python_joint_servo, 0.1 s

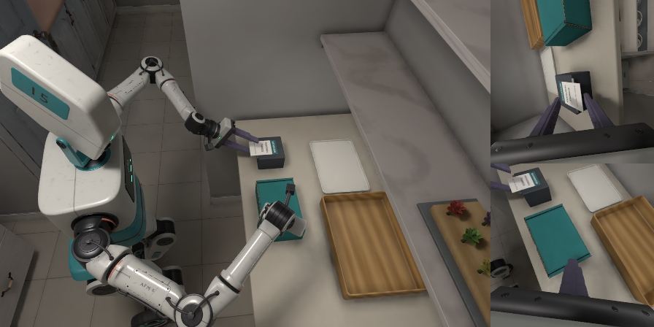R joints 85 47 -70 83 -90 82 -11, 598 -230 146, 29 30 -91, 72 -70 0, 0. L joints 92 50 -104 120 -151 59 -7, 587 162 101, 81 -14 -58, -57 10 -82, 58. Torso joints 305. Base. Camera 335 -635 1089, 17 58 -80, 96 -27 1
right.servo_j([1.490, 0.827, -1.220, 1.456, -1.578, 1.425, -0.187])
right.gripper.move(0.000)
left.servo_j([1.611, 0.879, -1.824, 2.102, -2.637, 1.037, -0.130])
left.gripper.move(0.058)
torso.move(0.305)
base.move(0.000, 0.000, 0.000)

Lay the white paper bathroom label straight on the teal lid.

left.servo_j([1.590, 0.856, -1.824, 2.054, -2.650, 1.011, -0.131])
